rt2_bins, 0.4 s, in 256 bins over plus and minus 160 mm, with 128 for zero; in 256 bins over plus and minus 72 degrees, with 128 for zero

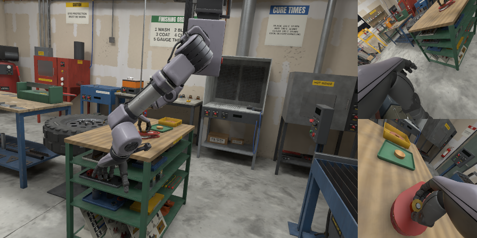R 425 -376 51, 1 -1 -100, -77 -63 0, 29, tips 11 26 124, 22 68 125, 5 72 125, -12 64 122, -32 65 109. L 229 561 122, -6 0 -100, -78 63 4, 96, tips 15 20 118, 27 -113 120, 5 -115 121, -17 -114 117, -41 -110 98. Base. Camera -73 1274 536, 14 -97 -21, -98 -16 9

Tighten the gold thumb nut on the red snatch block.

0 128 128 128 128 128 113 219 128 128 128 128 129 128 128 128 128 128 128 128 128 128 128 128 128 128 128 128 128 1 128 128 128 128 128 128 128 128 128 128 128 128 128 128 128 128 128 128
